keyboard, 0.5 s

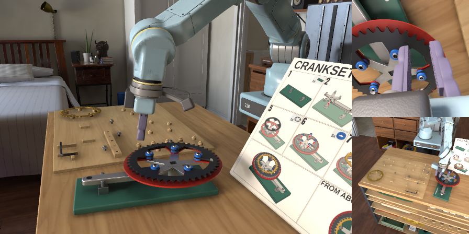R -74 223 612, -14 99 -1, -8 -1 100, 22. Base. Camera 1156, 0 29 96, 100 -1 0

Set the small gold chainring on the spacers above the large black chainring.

> a50 f9 w104 e22 l2
